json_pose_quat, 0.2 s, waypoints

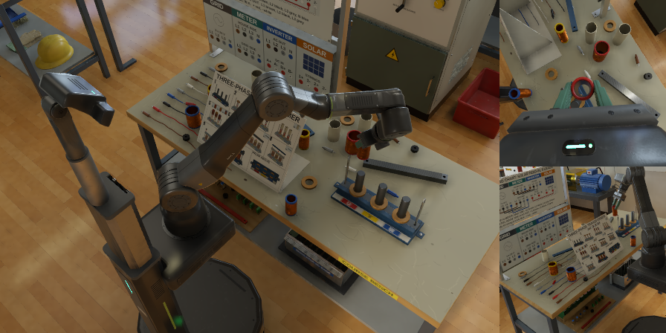R 598 -326 233, 20 48 -85, 92 -38 0, 40. Base. Camera -407 -827 1437, 44 46 -77, 68 -73 -5
{"arm": {"position": [0.598, -0.326, 0.233], "rotation": [0.150, -0.800, -0.536, -0.225], "gripper": 0.040}, "base": [0.000, 0.000, 0.000]}

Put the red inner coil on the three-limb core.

{"arm": {"position": [0.555, -0.359, 0.217], "rotation": [0.169, -0.778, -0.560, -0.230], "gripper": 0.028}}
